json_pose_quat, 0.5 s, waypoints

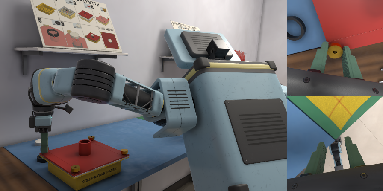R 397 -199 91, 0 -1 -100, -9 -100 1, 35. L 203 654 91, 0 0 -100, -100 1 0, 26. Base. Camera -659 612 410, 93 -34 -15, -34 -94 4
{"right": {"position": [0.397, -0.199, 0.091], "rotation": [0.004, 0.999, -0.043, -0.002], "gripper": 0.035}, "left": {"position": [0.203, 0.654, 0.091], "rotation": [0.002, 0.703, -0.711, 0.000], "gripper": 0.026}, "base": [0.000, 0.000, 0.000]}

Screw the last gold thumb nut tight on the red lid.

{"right": {"position": [0.397, -0.199, 0.090], "rotation": [0.005, 0.999, -0.044, -0.002]}, "left": {"position": [0.204, 0.654, 0.090], "rotation": [0.002, 0.439, -0.899, -0.001], "gripper": 0.023}}
